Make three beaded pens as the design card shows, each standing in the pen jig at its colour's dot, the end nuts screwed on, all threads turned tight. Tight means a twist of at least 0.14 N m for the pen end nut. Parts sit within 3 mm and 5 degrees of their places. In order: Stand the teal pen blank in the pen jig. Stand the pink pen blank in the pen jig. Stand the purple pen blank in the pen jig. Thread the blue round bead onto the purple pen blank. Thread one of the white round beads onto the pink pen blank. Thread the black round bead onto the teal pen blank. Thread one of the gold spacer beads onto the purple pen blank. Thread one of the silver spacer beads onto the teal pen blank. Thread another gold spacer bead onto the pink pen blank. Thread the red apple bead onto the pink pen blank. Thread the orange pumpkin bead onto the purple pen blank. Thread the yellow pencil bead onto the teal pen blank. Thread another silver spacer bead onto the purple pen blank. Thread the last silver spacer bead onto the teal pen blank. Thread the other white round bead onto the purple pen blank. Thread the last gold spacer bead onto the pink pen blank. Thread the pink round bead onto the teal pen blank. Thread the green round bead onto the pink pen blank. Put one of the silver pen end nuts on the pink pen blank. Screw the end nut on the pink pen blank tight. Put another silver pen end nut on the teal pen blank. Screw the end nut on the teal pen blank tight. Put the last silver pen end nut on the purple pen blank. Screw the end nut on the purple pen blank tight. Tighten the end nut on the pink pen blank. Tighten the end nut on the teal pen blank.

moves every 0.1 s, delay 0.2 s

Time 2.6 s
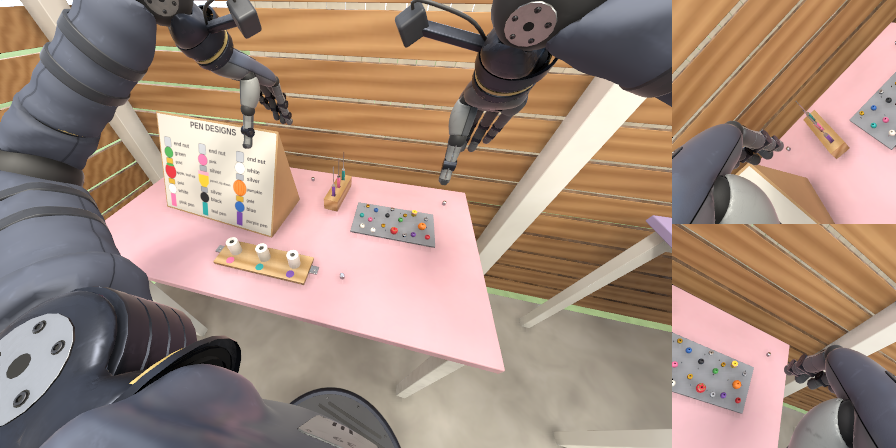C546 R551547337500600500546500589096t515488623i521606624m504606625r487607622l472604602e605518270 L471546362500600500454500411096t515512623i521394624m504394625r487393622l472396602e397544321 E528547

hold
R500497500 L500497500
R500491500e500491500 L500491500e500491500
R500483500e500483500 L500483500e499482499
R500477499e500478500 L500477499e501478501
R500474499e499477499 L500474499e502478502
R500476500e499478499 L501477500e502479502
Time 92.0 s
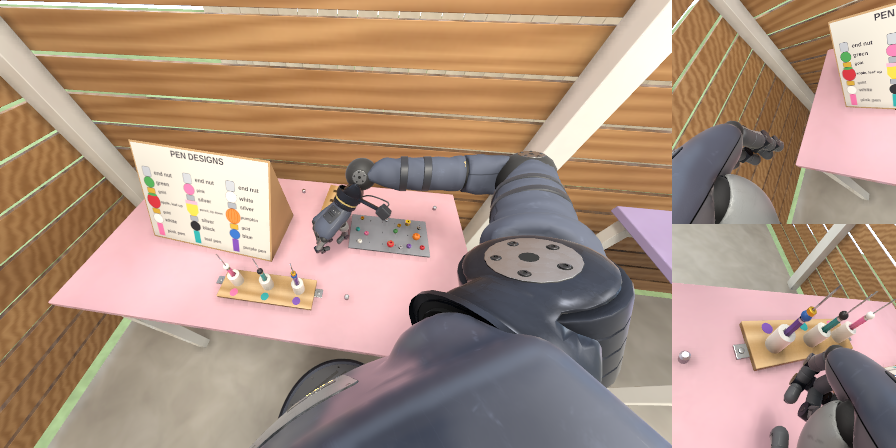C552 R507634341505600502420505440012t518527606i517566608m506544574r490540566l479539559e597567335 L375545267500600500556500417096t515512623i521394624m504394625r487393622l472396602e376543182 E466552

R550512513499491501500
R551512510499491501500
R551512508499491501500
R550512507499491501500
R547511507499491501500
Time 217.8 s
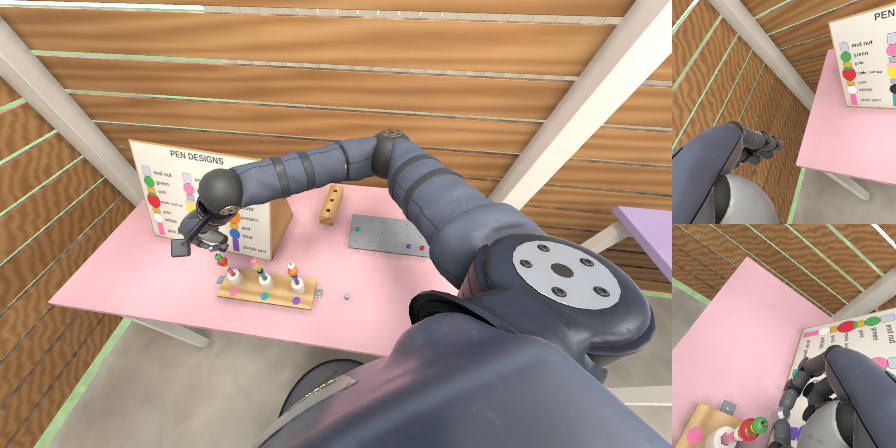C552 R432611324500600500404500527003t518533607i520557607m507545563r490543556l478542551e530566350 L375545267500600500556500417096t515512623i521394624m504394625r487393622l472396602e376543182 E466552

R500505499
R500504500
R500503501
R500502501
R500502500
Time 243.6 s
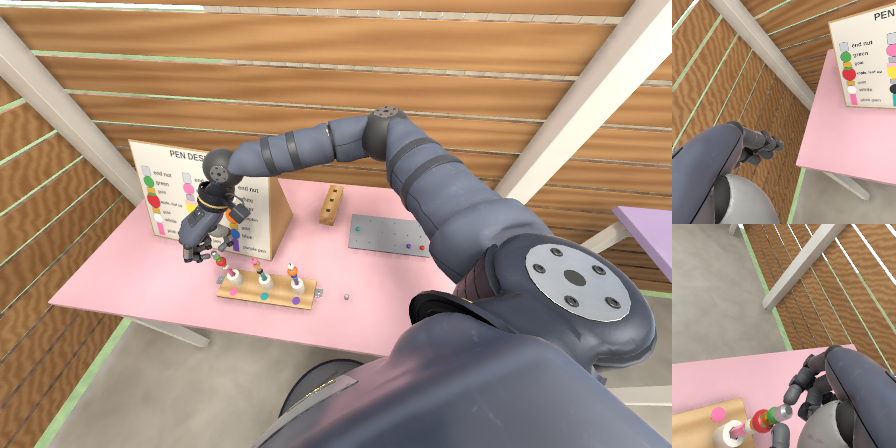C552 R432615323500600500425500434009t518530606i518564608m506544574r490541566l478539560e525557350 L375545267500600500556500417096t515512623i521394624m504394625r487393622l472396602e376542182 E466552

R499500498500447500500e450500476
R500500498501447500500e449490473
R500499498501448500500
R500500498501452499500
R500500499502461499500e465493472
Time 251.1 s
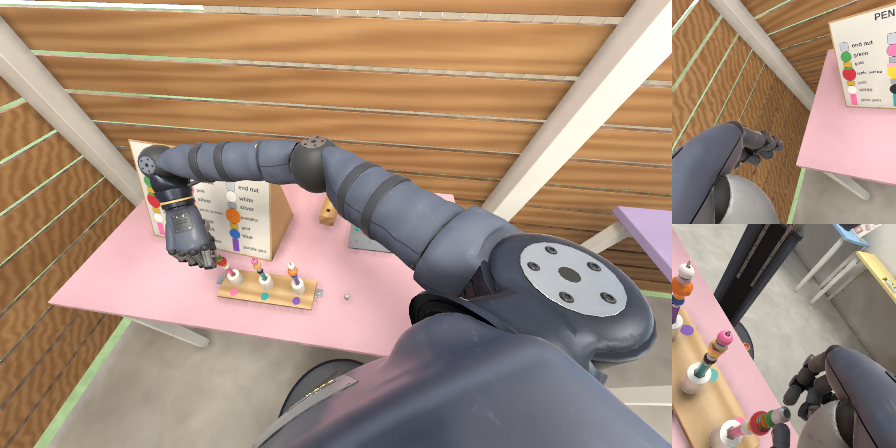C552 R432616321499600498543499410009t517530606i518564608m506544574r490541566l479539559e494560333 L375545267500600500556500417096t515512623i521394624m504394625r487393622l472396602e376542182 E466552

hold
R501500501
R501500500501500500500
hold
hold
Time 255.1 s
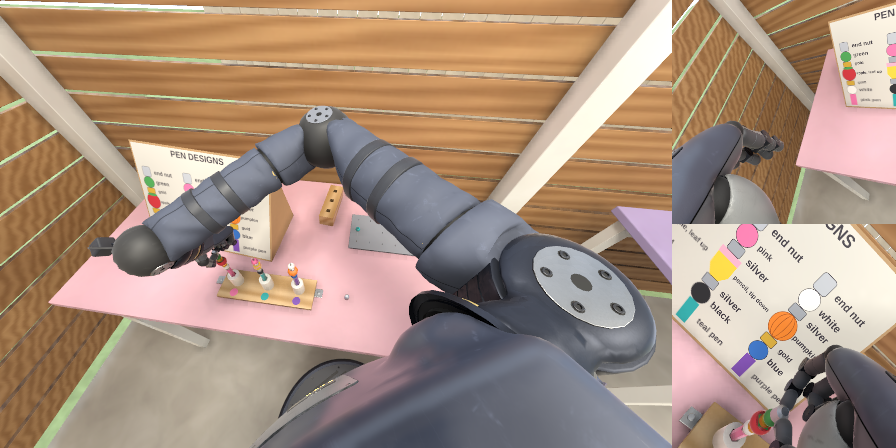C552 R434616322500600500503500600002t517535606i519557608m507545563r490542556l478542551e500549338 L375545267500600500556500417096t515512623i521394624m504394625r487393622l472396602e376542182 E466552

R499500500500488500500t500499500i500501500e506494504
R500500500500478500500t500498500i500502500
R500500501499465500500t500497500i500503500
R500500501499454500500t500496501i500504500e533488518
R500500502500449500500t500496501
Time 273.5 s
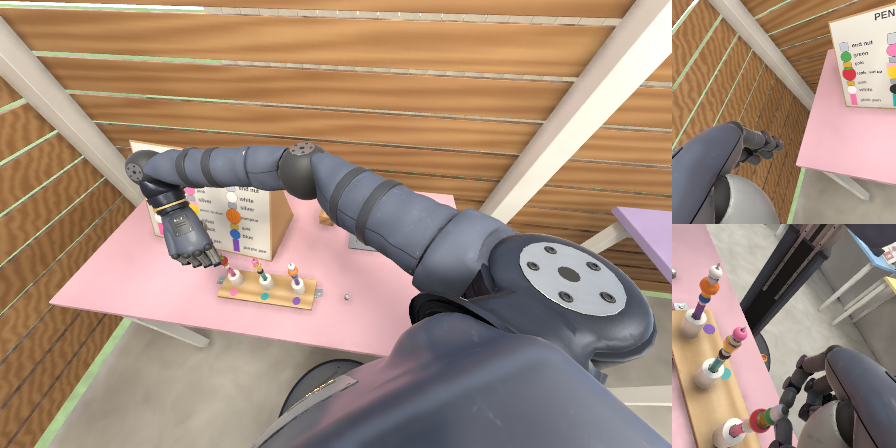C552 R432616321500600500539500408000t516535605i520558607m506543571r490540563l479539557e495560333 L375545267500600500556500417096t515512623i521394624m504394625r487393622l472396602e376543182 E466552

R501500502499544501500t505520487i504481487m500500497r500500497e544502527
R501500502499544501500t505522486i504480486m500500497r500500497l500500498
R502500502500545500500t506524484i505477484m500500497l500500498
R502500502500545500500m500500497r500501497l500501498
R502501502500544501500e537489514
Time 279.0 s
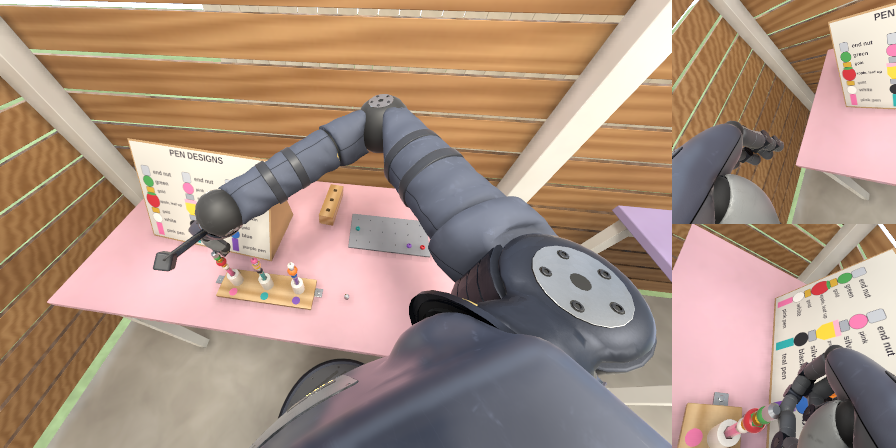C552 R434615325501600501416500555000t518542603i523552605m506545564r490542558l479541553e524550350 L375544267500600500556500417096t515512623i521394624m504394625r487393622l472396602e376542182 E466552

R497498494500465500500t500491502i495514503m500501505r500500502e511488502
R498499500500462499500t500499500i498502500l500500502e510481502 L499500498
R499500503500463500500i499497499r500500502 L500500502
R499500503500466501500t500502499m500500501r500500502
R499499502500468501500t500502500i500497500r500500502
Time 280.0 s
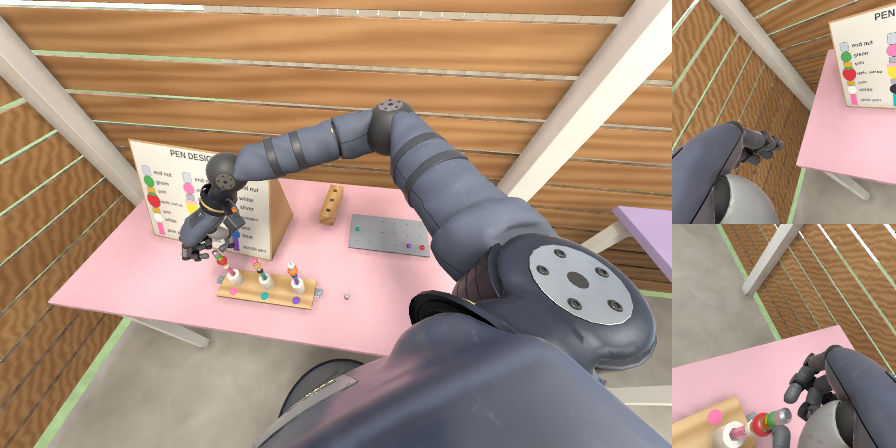C552 R432615323500600501414501448011t517529605i518566608m506544574r490540566l479539559e528555351 L375544267500600500556500417096t515512623i521394624m504394625r487393622l472396602e376542183 E466552

R499499498500481500500
R499500499500492500500
hold
hold
R501500500
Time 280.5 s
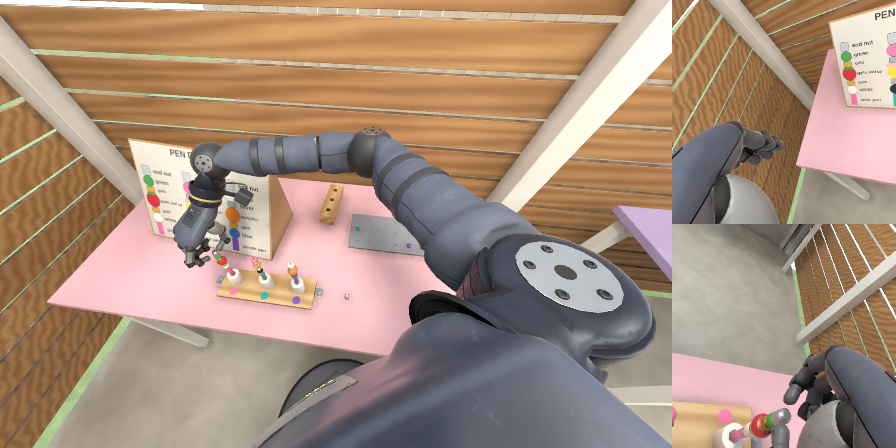C552 R432615322500600500445500417010t518530607i518565608m506544574r490540566l479539559e521563348 L375544267500600500556500417096t515512623i521394624m504394625r487393622l472396602e376542183 E466552

hold
hold
R500500501t500504500i501496500
R500500502
Ri501495500
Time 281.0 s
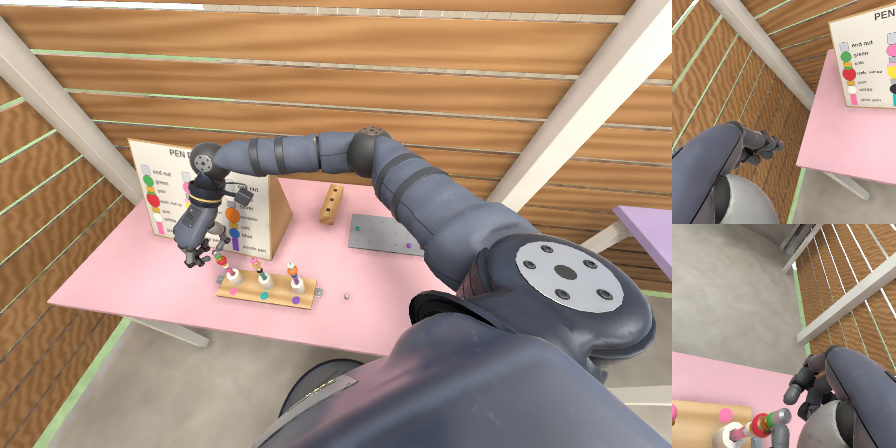C552 R432615322500600500444500417009t518530607i518564608m506544574r490540566l479539559e521563348 L375544267500600500556500417096t515512623i521394624m504394625r487393622l472396602e376542183 E466552

R500500501500501500500t500502500i500495500
R500500501500507500500t500502500i500495500
R501500501500514500500t500501498i500496498
R502500501500522500500t501510494i502489493m500500497r500500498l500500498
R503500501500528500500t503518488i504483487r500500497
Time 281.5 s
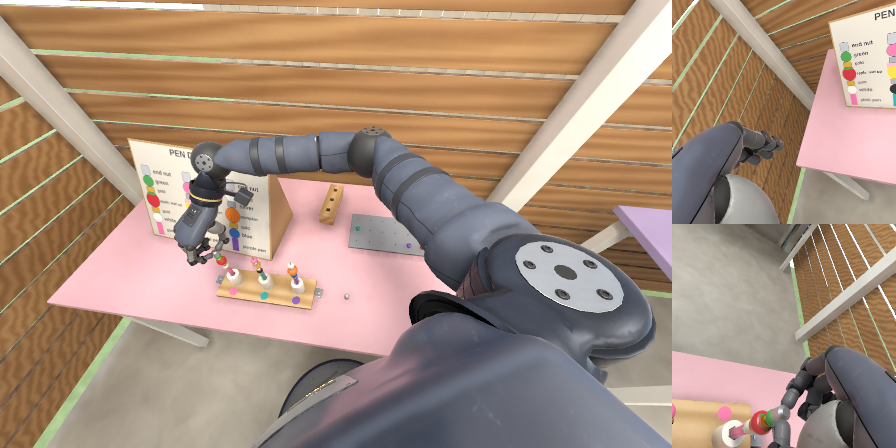C552 R432615323500600500441500419003t518533607i518559609m506544574r490540566l479539559e522563348 L375544267500600500556500417096t515512623i521394624m504394625r487393622l472396602e376542183 E466552

R503499501500531501500t503520487i504482487m500500497l501500497e519484507
R502499501500530501500t504522486i505480485m500500497r500500497
R502499501500525500500m500500497r500500497l501501497
R502499501500519500500t506524484i505477483m500500497
Rm500500497r500500497l500500498
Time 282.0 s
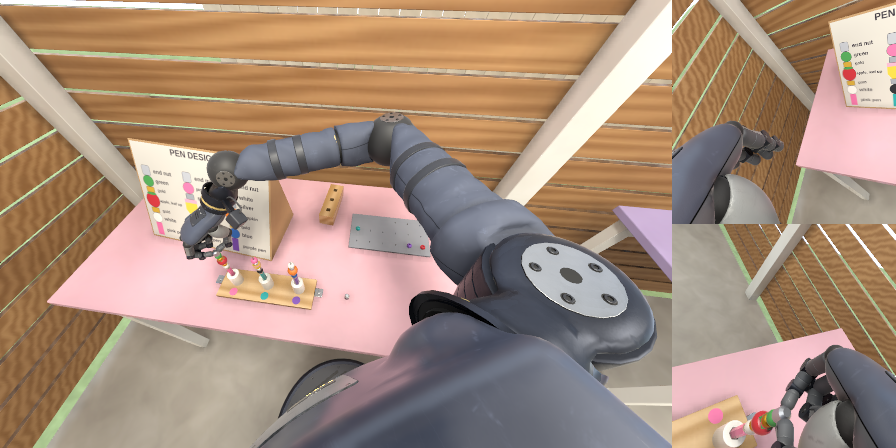C552 R432615323500600500408500460001t515535606i519558608m507544570r490540562l479539556e531556352 L375544267500600500556500417096t515512623i521394624m504394625r487393622l472396602e376542183 E466552

R501500501501504500500m500500497r500500497l500500498
hold
R501500501500500500500m500500497r500501498l500501498
hold
hold
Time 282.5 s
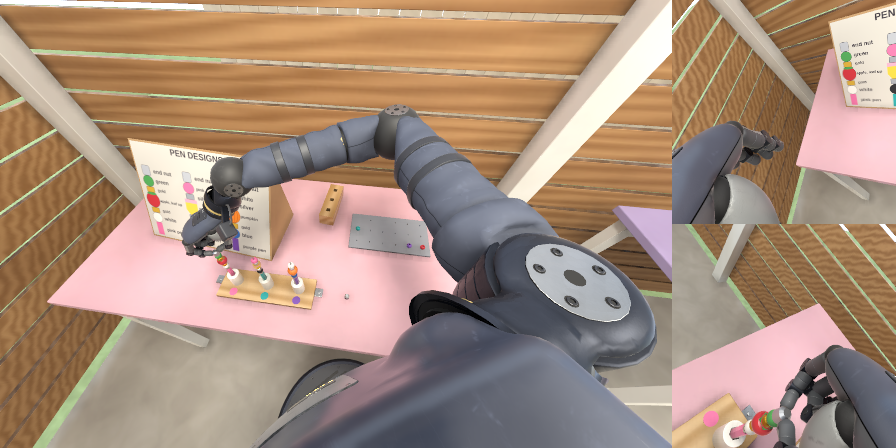C552 R433615323500600500404500473000t514535606i519558608m507544566r491540559l479540553e532555352 L375544267500600500556500417096t515512623i521394624m504394625r487393622l472396602e376542183 E466552

R502500501500506500500m500501498r499501499l500501499
R502500501500513500500
R502501501500520499500
R502501501500524499500t509523483r500501499
R502501500501526500500
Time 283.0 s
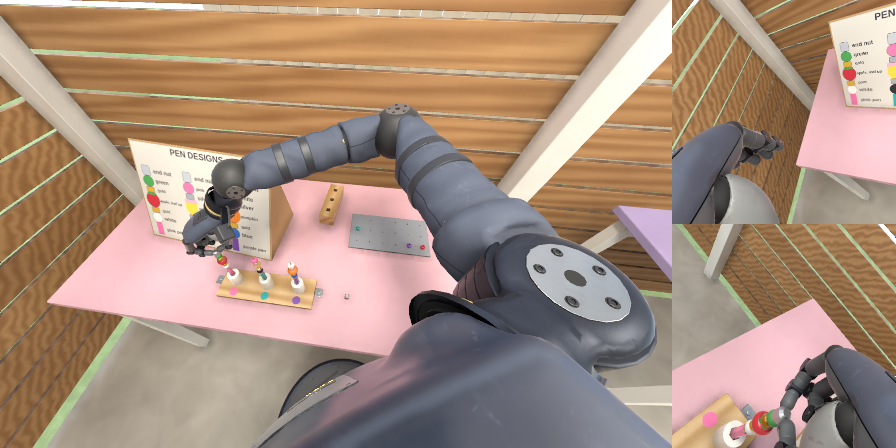C552 R433615323500600500401500484001t513536606i519557608m507545563r490541557l478541551e532554352 L375544267500600500556500417096t515512623i521394624m504394625r487393622l472396602e376542183 E466552

R502500500501526500500e495502499
R502500500500522500500
R501500500500517500500
R501500499500509500500
hold
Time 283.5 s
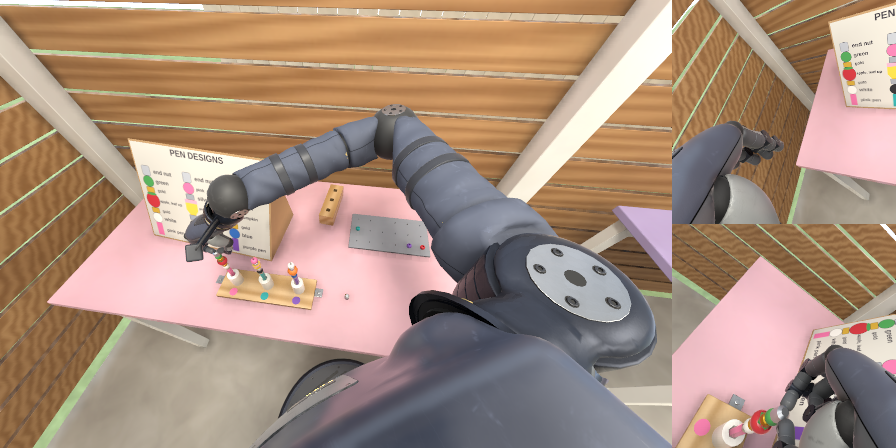C552 R433615324500600500404500527000t515536606i519557608m507545563r490542556l478542551e530555351 L375544267500600500556500417096t515512623i521394624m504394625r487393622l472396602e376542182 E466552

hold
R501500498501506500500
R501500498501513500500e492501498
R501500498500520500500
R501500499500524500500
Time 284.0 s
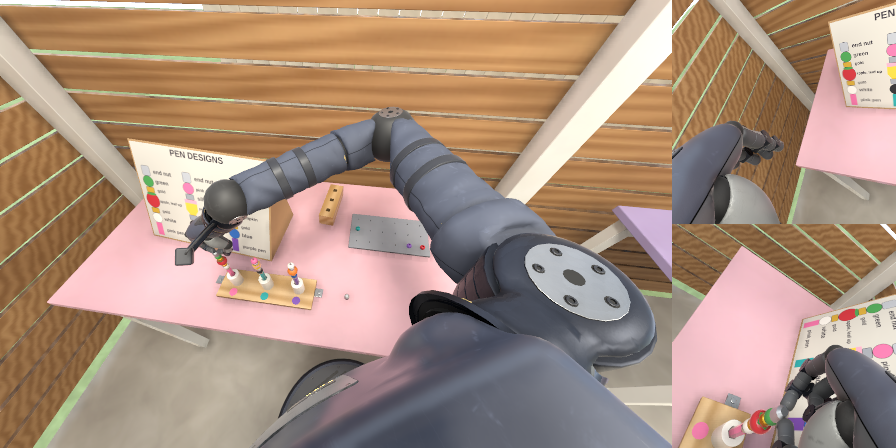C552 R433615323500600500407500537000t515535606i519557608m507545563r490542556l478542551e528556351 L375544267500600500556500417096t515512623i521394624m504394625r487393622l472396602e376542182 E466552

R500500499500527500500e480502494
R500500498500527500500
R500500498500522500500
R500500498500516499500t510524483r500501499
R500500498501510499500
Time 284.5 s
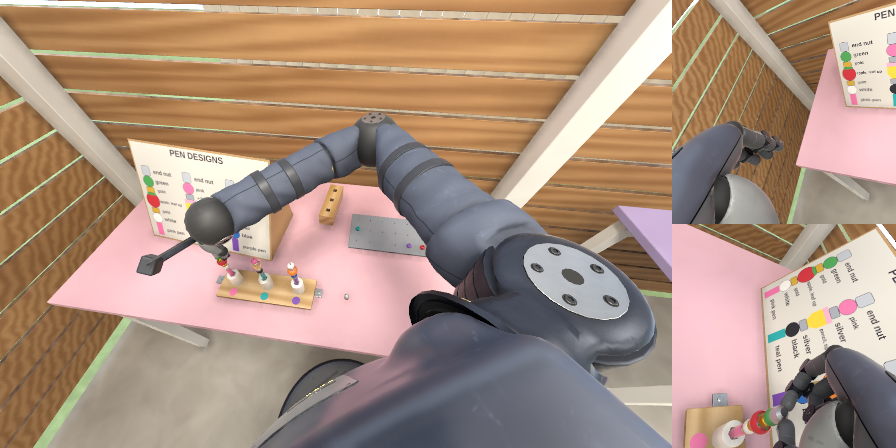C552 R434615323500600500429500571000t514536606i519557608m507545563r490542556l478542551e521557349 L375544267500600500556500417096t515512623i521394624m504394625r487393622l472396602e376542182 E466552

hold
R499500498500500500500
Rt504519487i504481487
L500500499
R500500499500500500500t504520486
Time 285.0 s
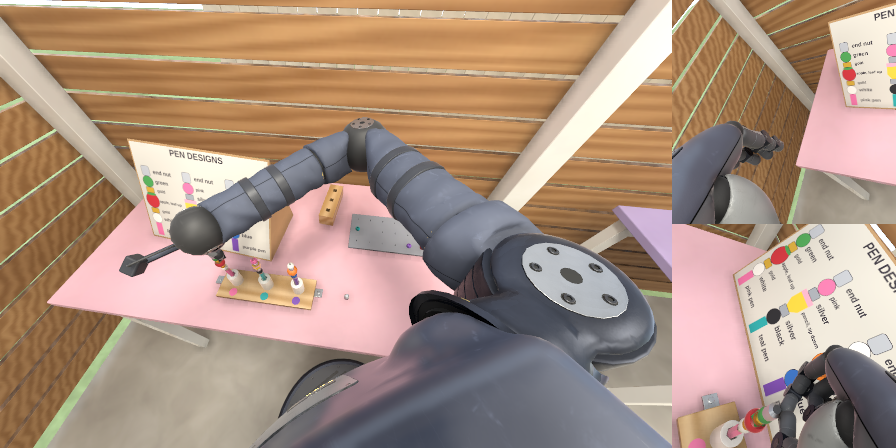C552 R434615323500600500441500581000t517542603i520551605m507545563r490543556l478542551e517559347 L375544267500600500556500417096t515512623i521394624m504394625r487393622l472396602e376542182 E466552

Rt505521485i505480485
Rt505522484i505479484
hold
Ri505479483
R498501497t504517487i504484487m500500502r500499502l500500501
R498501497500498499500t502503496i501499496m500497504r500497503l501499503
R498501497500489499500t501491502i498512501m500499509r500498506l501498507
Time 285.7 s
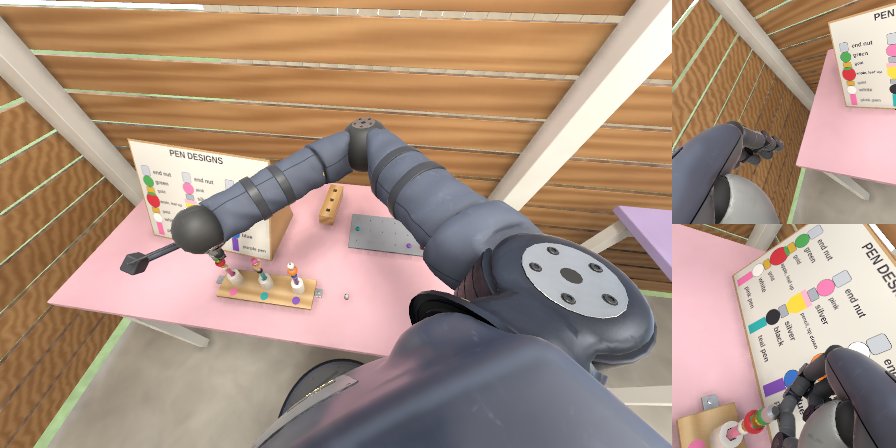C552 R434615324499600500442499581000t516542605i520550607m507545562r490543556l478542551e517559347 L375544267500600500556500417096t515512623i521394624m504394625r487393622l472396602e376542182 E466552

R497501497500479500500t501487501i498515501m500499509l500499504
R497500497500466500500m500501507r500500503l500499502
R498501499500456499500t502491501i499506501r500500502l500500502e529490510
R499500501500454500500t501498501r500500502
R499499501499456500500e520484506
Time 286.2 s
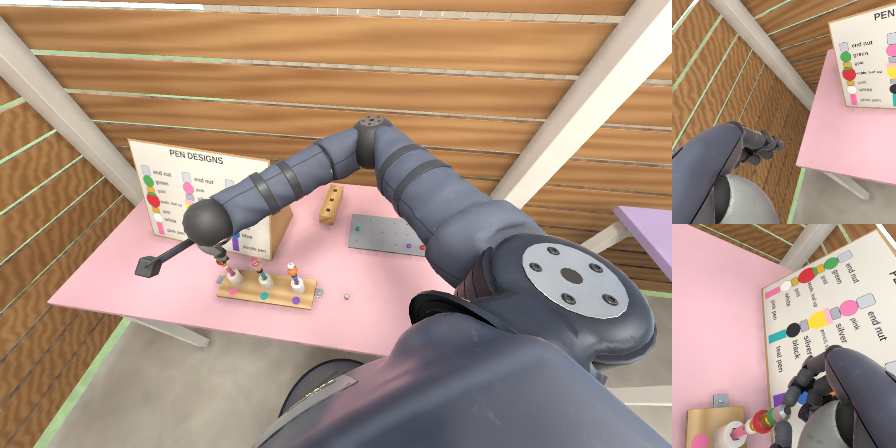C552 R433615323500600500416500554009t517530606i518564607m507543573r490541562l478540556e526557350 L375544267500600500556500417096t515512623i521394624m504394625r487393622l472396602e376542183 E466552

R499499501499459500500t500502500i500499500r500500502l500500502
R498498502500462501500r500500502
R498499501500464501500
R498499501499465501500i500499500r500500501
R498500500499463501500e490527496
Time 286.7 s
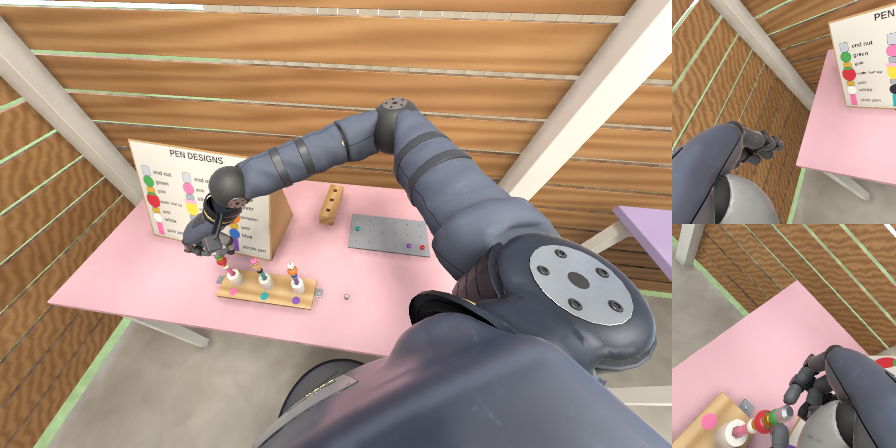C552 R433615323501600501402501481009t518530606i518564608m507544574r490540565l478540559e531552352 L375544267500600500556500417096t515512623i521394624m504394625r487393622l472396602e376542183 E466552

R498500499500462500500e485534493
R499500499500464500500
R499500499500469500500
R499500499500479500500
R500500499500491500500
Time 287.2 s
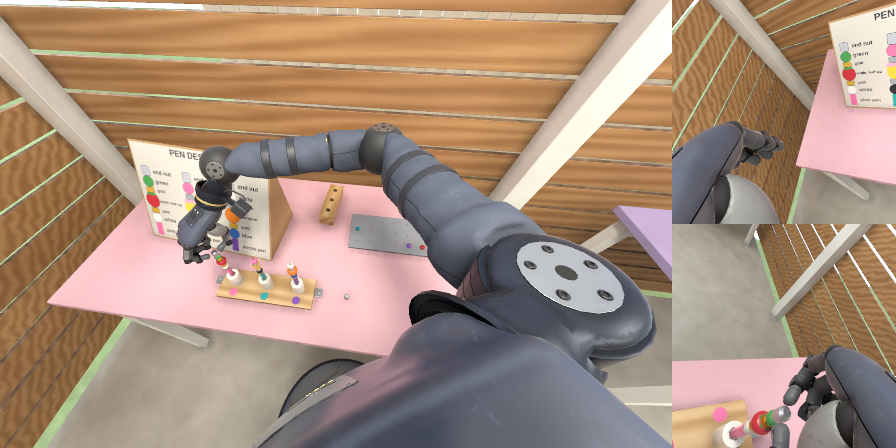C552 R432615323500600500434500425009t518530606i518564608m507544574r490540566l478540560e523564348 L375544267500600500556500417096t515512623i521394624m504394625r487393622l472396602e376542182 E466552

R501500500500498500500
hold
R500500500
hold
Rt500504500i501495500
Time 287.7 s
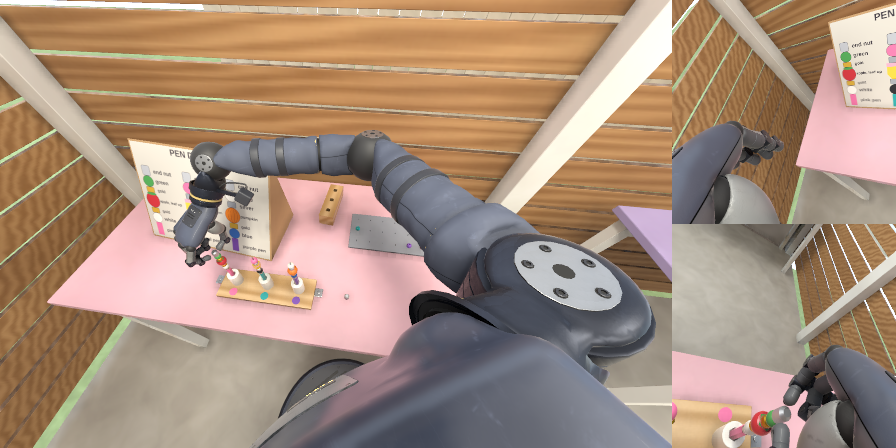C552 R432615322500600500444500417009t518530606i518564608m507544574r490540566l478540560e521565348 L375544267500600500556500417096t515512623i521394624m504394625r487393622l472396602e376542183 E466552

hold
R500500500t500504500i501495500
Rt500503500i500495500
Rt500503498i500495498
Rt501511493i502488492m500500498r500500498l500500498
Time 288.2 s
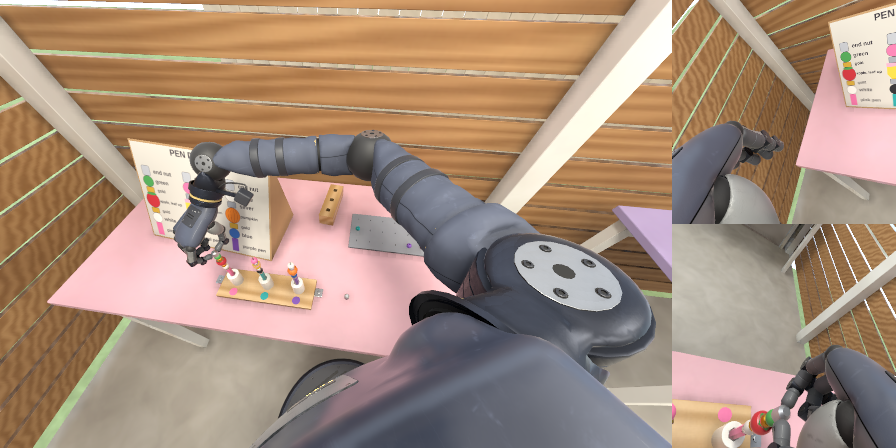C552 R431615322500600500444500417003t518534607i518559608m507544574r490540566l478540560e521564348 L375544267500600500556500417096t515512623i521394624m504394625r487393622l472396602e376542183 E466552

Rt502519488i504482487m500500497r500500497l501500497
Rt503520488i504482487m500500497
Rt503521487i505479486m500500497r500500497l501501497
Rt503522486i505479485m500500497r500500497
R500500501500501500500i505478485m500500497l500500498
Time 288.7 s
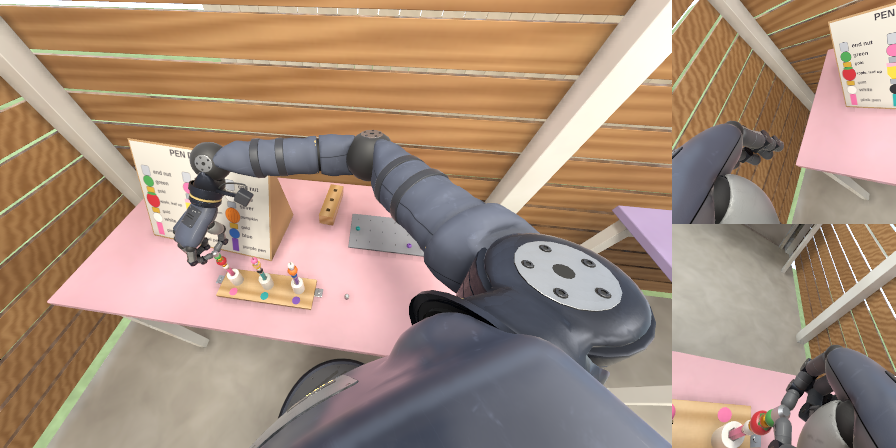C552 R431615322500600500444500417001t518535606i518558608m507544570r490540562l479540557e521565348 L375544267500600500556500417096t515512623i521394624m504394625r487393622l472396602e376542183 E466552

R501500501500507500500t503523485i505478484m500500497r500500497l500500498
R501500501500515500500t503523484i505477483m500500497l500500498
R502500501501523500500m500500497r500501497l500501498e518491507
R502500502501528500500t503524483i505477482m500500497l500501498
R503500502500530500500m500501498l500501498
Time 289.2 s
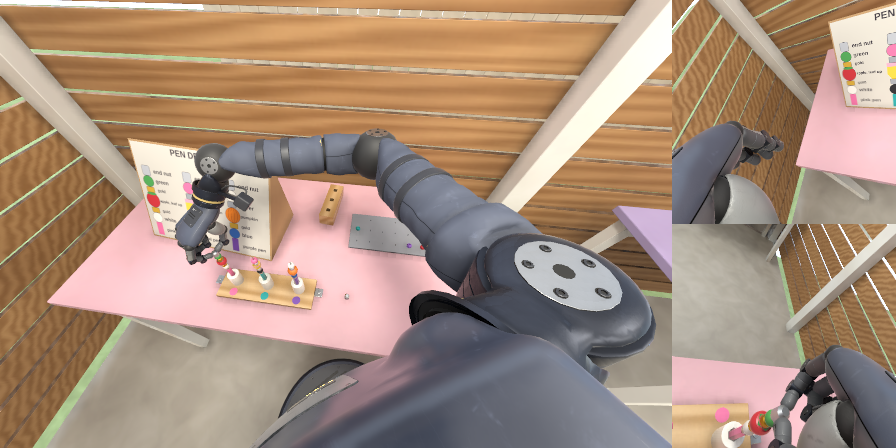C552 R432615323500600500429500430001t517535606i519557608m507544566r491541558l479541553e525563349 L375544267500600500556500417096t515512623i521394624m504394625r487393622l472396602e376542183 E466552

R502500501500530500500t505524483i505477482m500501498r499501499
R502500501500525500500
R502500501500518500500e505489502
R501500501500510500500r500501499
hold
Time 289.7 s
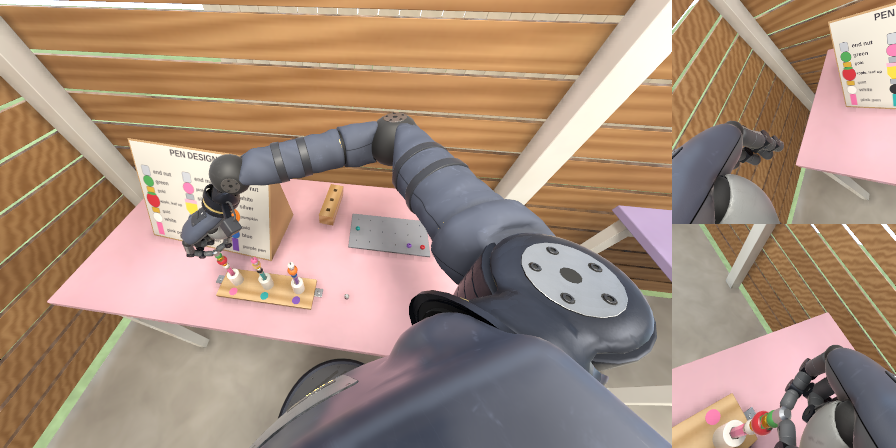C552 R433615323500600500405500467000t513536606i519557608m507545563r490542557l478542551e531558352 L375544267500600500556500417096t515512623i521394624m504394625r487393622l472396602e376542183 E466552

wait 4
R501501501
Rt509524482
hold
hold
R501500501500506500500
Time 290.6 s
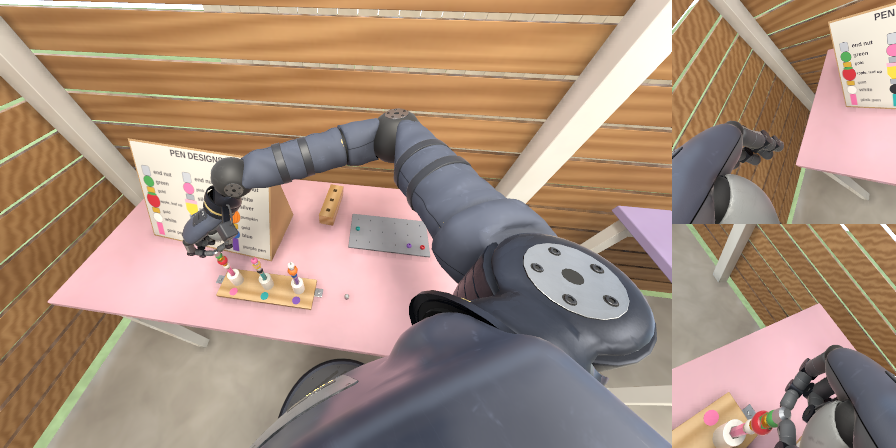C552 R433615323500600500404500473000t513536606i519557608m507545563r490543556l478542551e532557352 L375544267500600500556500417096t515512623i521394624m504394625r487393622l472396602e376542183 E466552

R501501501500513500500
R502501501500520500500
R502501500500524500500
R501500500500522500500
R501500500500517500500t510524483
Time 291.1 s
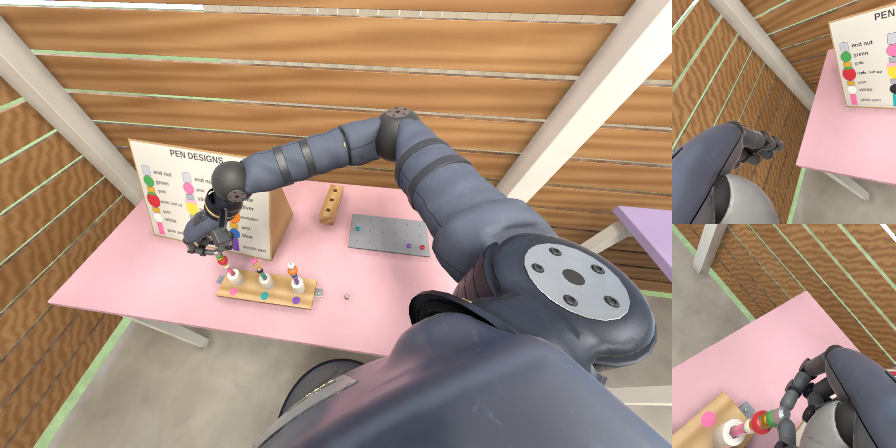C552 R433615324500600500401500489000t513536606i519557608m507545563r490543556l478542551e532556352 L375544267500600500556500417096t515512623i521394624m504394625r487393622l472396602e376542183 E466552

R501500500500510501500
hold
hold
R501501499500504499500
R501501499500509499500
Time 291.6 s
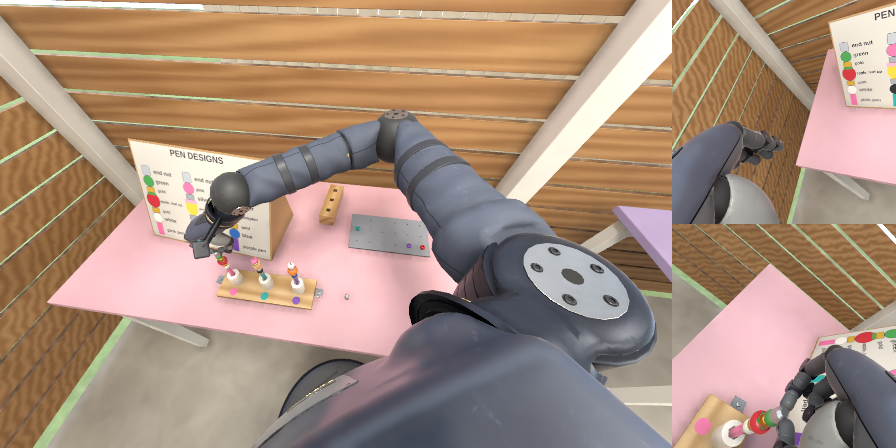C552 R433615324499600500401499514000t514536607i519557608m507545563r490543556l478542551e532557352 L375544267500600500556500417096t515512623i521394624m504394625r487393622l472396602e376542182 E466552

R501501499500513500500e495500499
R501501499500516500500
R501501499500515500500
R501501498500511500500t510524482i505479484
R500500497500506500500t504520486i504481487
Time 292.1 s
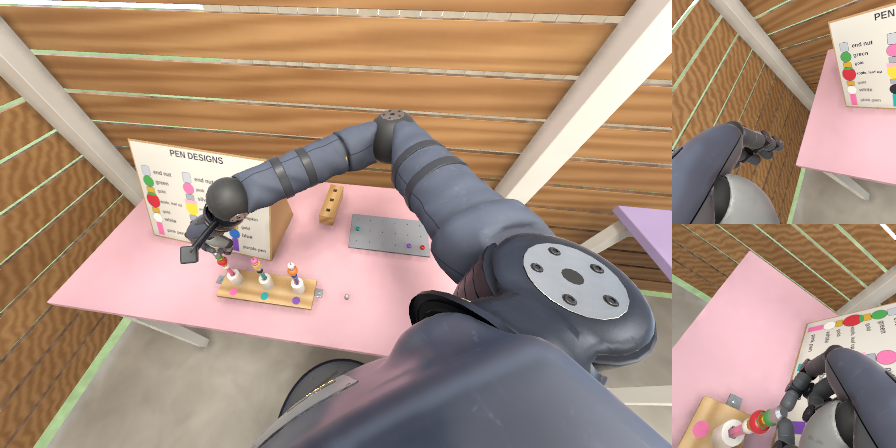C552 R433615324500600500406500534000t514536607i519556608m507545563r490543556l478542551e529558351 L375544267500600500556500417096t515512623i521394624m504394625r487393622l472396602e376542182 E466552

hold
hold
Rt505521484i505479484
R500499499500500500500t505521484
hold
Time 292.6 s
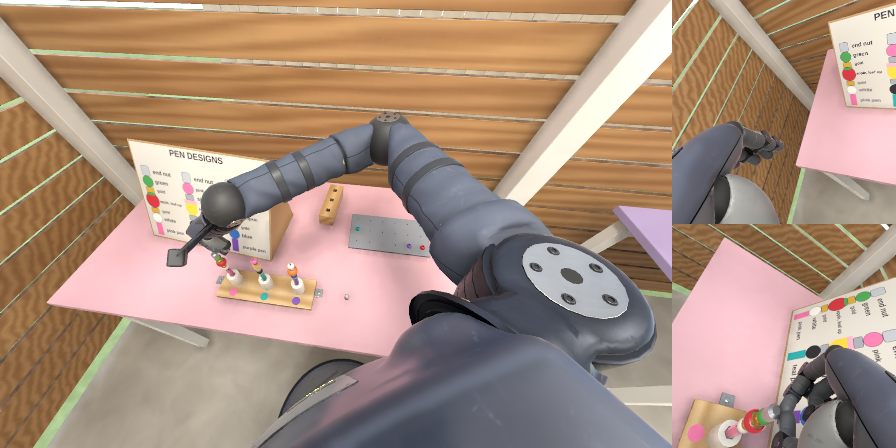C552 R433615324500600500409500541000t516542605i520551606m507545563r490543556l478542551e528558351 L375544267500600500556500417096t515512623i521394624m504394625r487393622l472396602e376542182 E466552

Rt505522483i505478483
R500500498i505478482
R500500500500500500500t505523482
hold
hold
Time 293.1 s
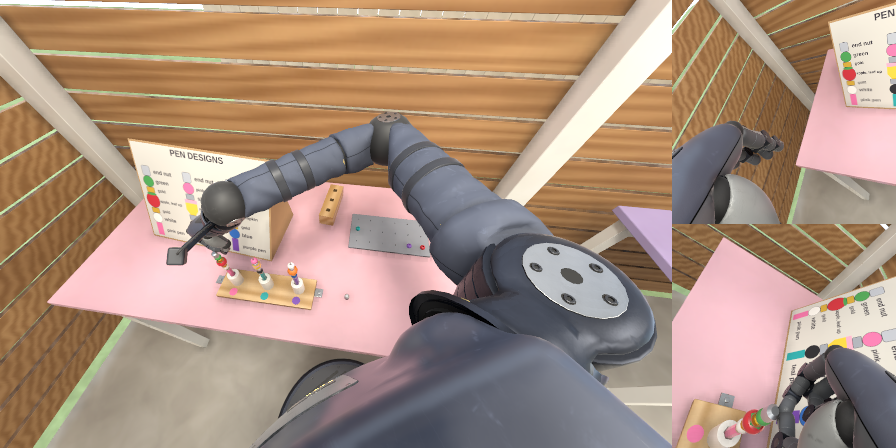C552 R433615325500600500409500542000t516542606i520550607m507545563r490543556l478542551e528558351 L375544267500600500556500417096t515512623i521394624m504394625r487393622l472396602e376542182 E466552

Ri505479481
R500500500t505522481i505480481
hold
Rt505521481i506481481
Ri506482482
Rt505520482
R500500498t504517483i505485484m500500501
R500501495500499500500t502506492i502497494m500500502r500498502l501499502
R500501494500494500500t501491499i500512500m499499507r500498506l501498506
R499500494500484500500t500483503i499519503m500497509l501498507
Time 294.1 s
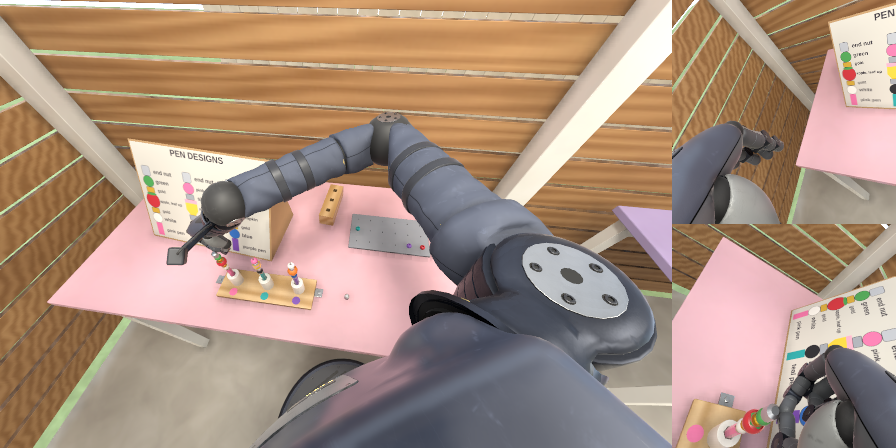C552 R433615325500600500409500542000t517541604i520551605m507545564r490542556l478541551e528558351 L375544267500600500556500417096t515512623i521394624m504394625r487393622l472396602e376542182 E466552

R499499493500475500500i496520505m500498508
R499500496500468500500i497511503m500500505r500500502l500500504e507490502
R498500500500463500500t500498500i498501500r500500502l500500502e505486502
R498499502500463501500t500502499i500496500r500500502
R498499502500464501500m500501501r500500502
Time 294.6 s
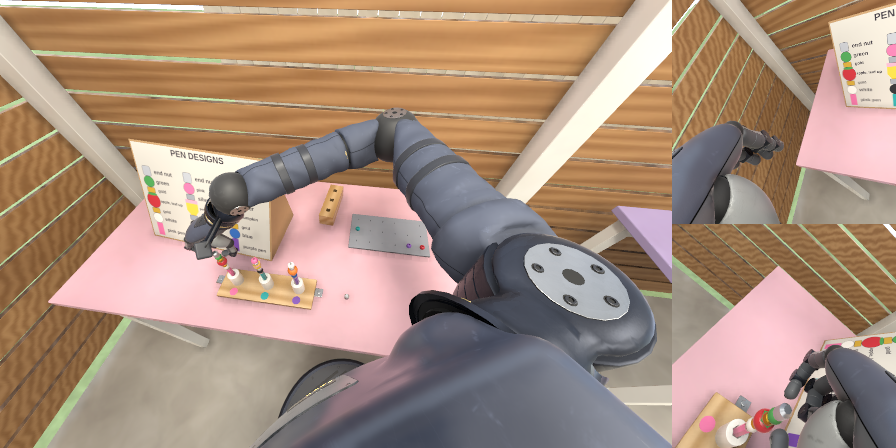C552 R433616323501600500400501503017t517525607i518570609m506543573r490540563l479539559e531557352 L375544267500600500556500417096t515512623i521394624m504394625r487393622l472396602e376543183 E466552

R498499501500464500500t500503500i500497500r500500502
R498499499500461500500r500500502
R498500498499460500500
R499500498499466500500t500501500i500499500
R499500499500474500500
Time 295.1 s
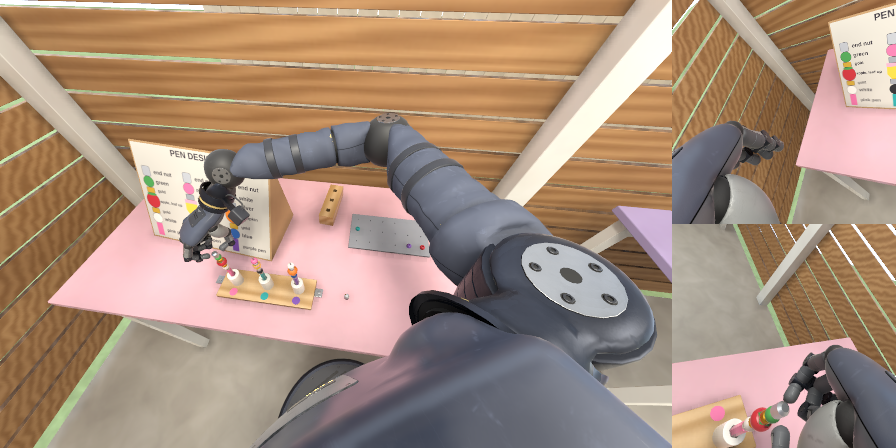C552 R432615323500600500426500433011t517529606i518566608m506544575r490540566l479539560e526560350 L375544267500600500556500417096t515512623i521394624m504394625r487393622l472396602e376542183 E466552

R499499499500486501500
R500500499i500499499
Rt501501500
hold
Ri500499500
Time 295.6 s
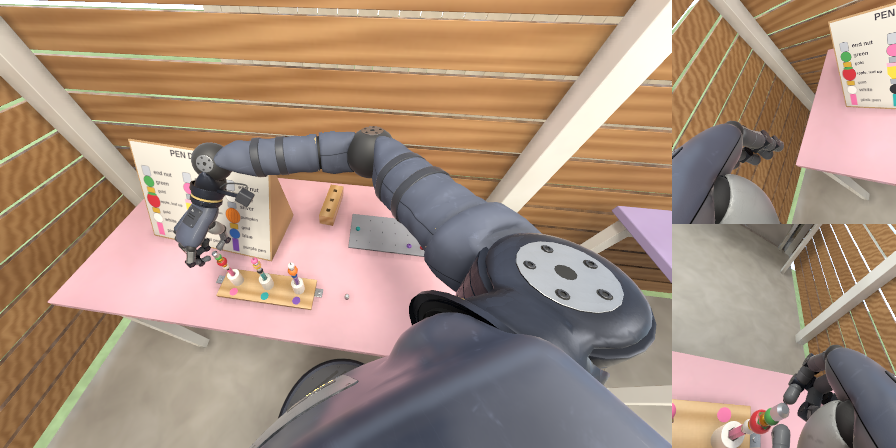C552 R432615323500600500444499417010t517529606i518565608m506544575r490540566l479539560e521563348 L375544267500600500556500417096t515512623i521394624m504394625r487393622l472396602e376542183 E466552

R501500499
R501500498
hold
hold
hold
hold
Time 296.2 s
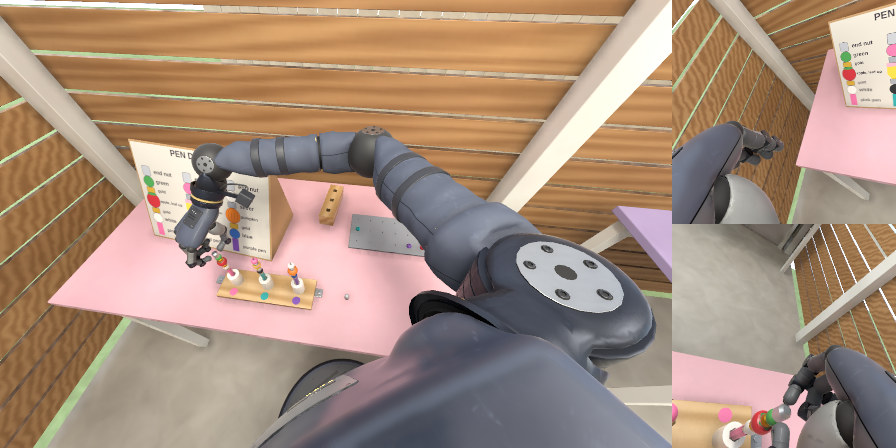C552 R432616322500600500444500417009t518530606i518564608m506544574r490540566l479539560e521563348 L375544267500600500556500417096t515512623i521394624m504394625r487393622l472396602e376542182 E466552

hold
R500499499
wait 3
Rt499504500i500495500
hold
R500500499t500504500
Ri500495500
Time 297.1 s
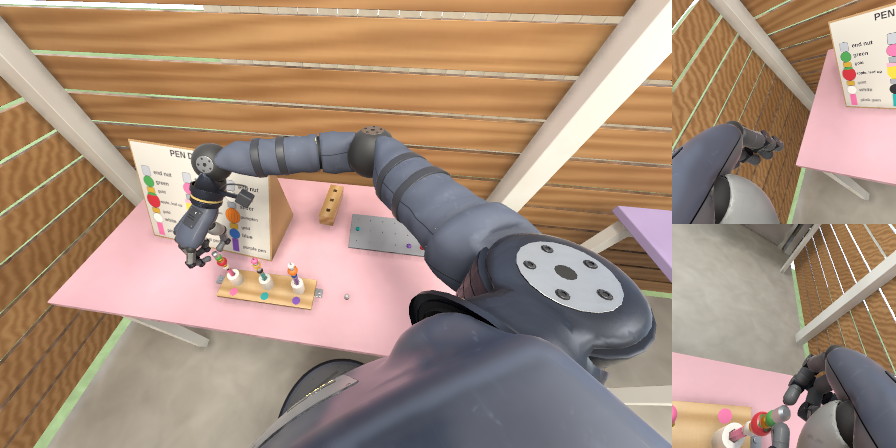C552 R432615322500600500444500417008t518531606i518563608m506544574r490540566l479539560e521563348 L375544267500600500556500417096t515512623i521394624m504394625r487393622l472396602e376542182 E466552

Rt501497500i501495500
Rt500498500i500499500
R500500500t501510495i502492494m500500498r500500498l500500498
Rt502521488i503485488m500500497r500500497
Rt503525484i505480484m500500497l501500497
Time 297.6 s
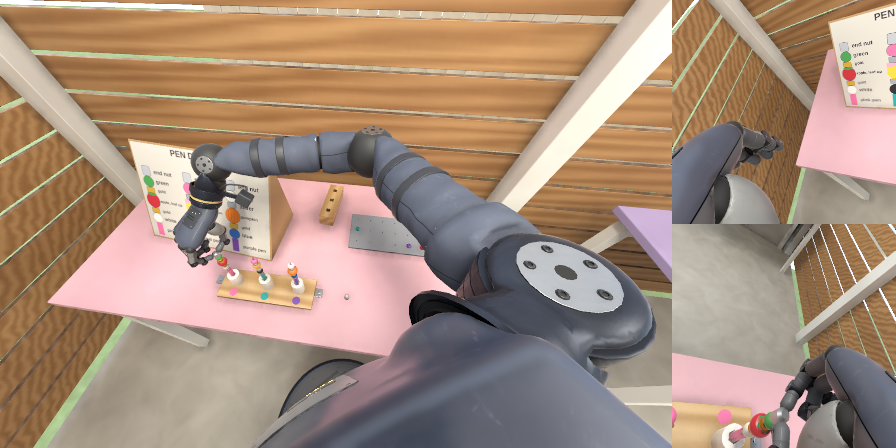C552 R432615322500600500444500417003t518532606i519557608m506544574r490540566l479539559e521563348 L375544267500600500556500417096t515512623i521394624m504394625r487393622l472396602e376542182 E466552

Rt503523485i504480485m500500497r500500497
Rt503524484i504478484m500500497r500500497l501501497
Ri505478484m500500497
R501500500500504499500m500500497r500500497l500500498
R501500501500510500500m500500497r500500497l500500498
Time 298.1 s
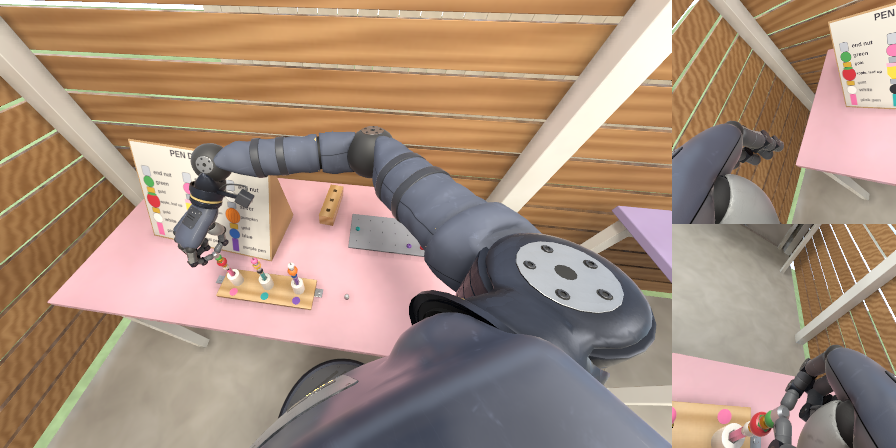C552 R432615322500600500444499417001t517535606i519557608m506544569r490540561l479540555e521563348 L375544267500600500556500417096t515512623i521394624m504394625r487393622l472396602e376542182 E466552

R501500502501519500500
R502500502501526500500m500500497r500501497l500500498
R502501502500530500500
R502501501500531500500
R502500501500527500500m500501498r499501499l500501499e510483504
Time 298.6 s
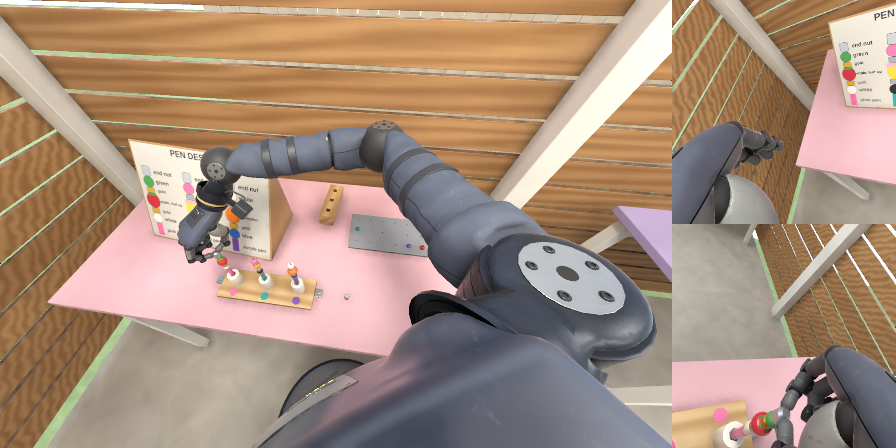C552 R432615323500600500418500443001t515535606i518557608m507544565r490541557l479540552e528560351 L375544267500600500556500417096t515512623i521394624m504394625r487393622l472396602e376542182 E466552

R502500502500521500500
R502501503500514500500
Rt509524483r500502499l500501499
R501500502
hold
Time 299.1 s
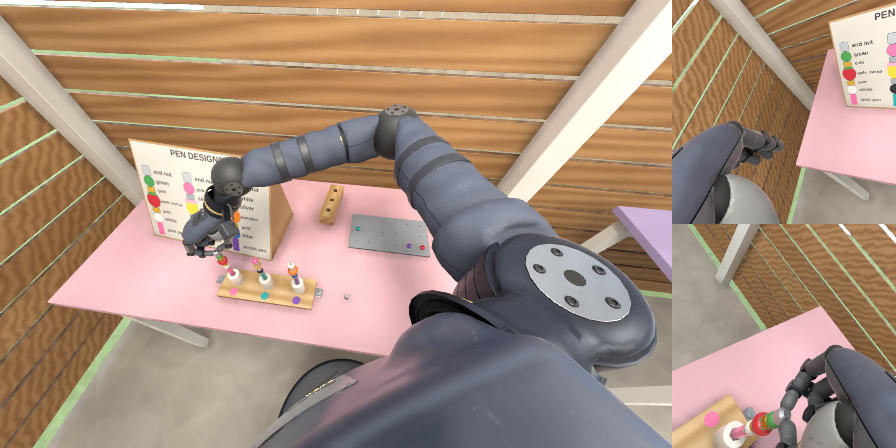C552 R433615323500600499404500472001t512535606i519557608m507545563r490542556l478541552e532555352 L375544267500600500556500417096t515512623i521394624m504394625r487393622l472396602e376542183 E466552

hold
R501501501501504500500
R502501501501510500500
R502501501500517500500
R502501501500524499500
R503501501500528499500t510524483
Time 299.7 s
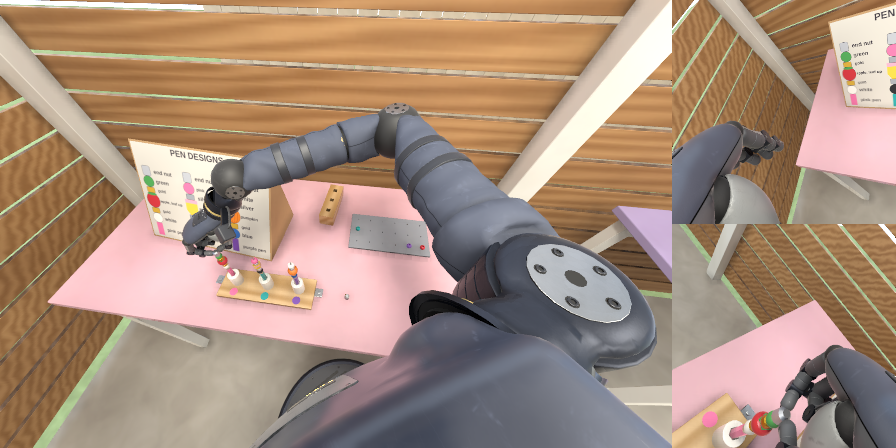C552 R433615323500600500402500482000t512536606i519557608m507545563r490543556l478542551e532554352 L375544267500600500556500417096t515512623i521394624m504394625r487393622l472396602e376542183 E466552

R503501500500528500500
R502501500500525501500e492502498
R502500499500520500500
R502500499500513500500
hold
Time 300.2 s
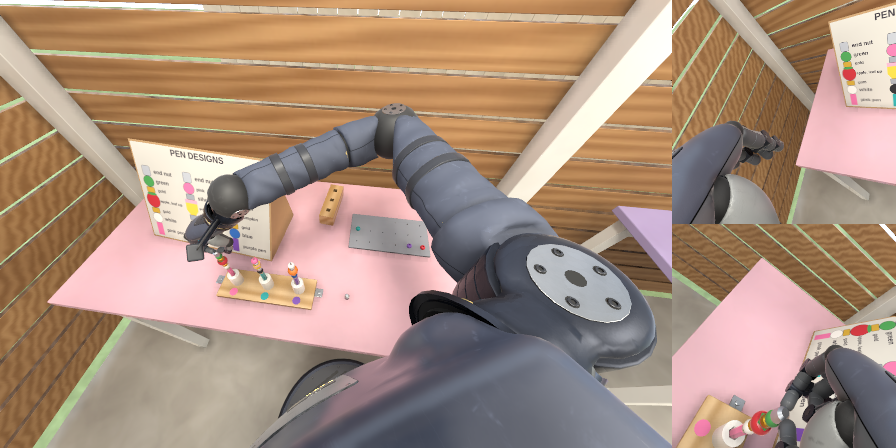C552 R433615324500600500403500524000t513536606i519557608m507545563r490543556l478542551e530554352 L375544267500600500556500417096t515512623i521394624m504394625r487393622l472396602e376542183 E466552

Rt511524483
hold
hold
R501500498500504500500
R501500498500511499500
